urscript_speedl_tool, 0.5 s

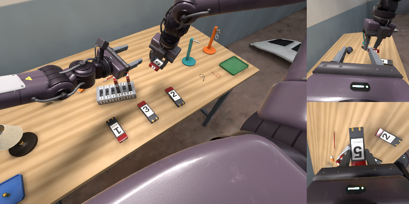R 20 425 501, -26 94 22, 82 34 -46, 44. L -82 353 463, 60 24 76, 71 29 -65, 70. Camera 630, 0 83 56, 100 0 0

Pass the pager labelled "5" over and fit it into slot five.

speedl(in_tool([0.058, -0.090, -0.059, 0.04, -0.17, 0.56]), a=5) # right
rq_move(175) # right
speedl(in_tool([0.010, 0.011, 0.046, -0.15, 0.24, 0.17]), a=5) # left
rq_move(93) # left
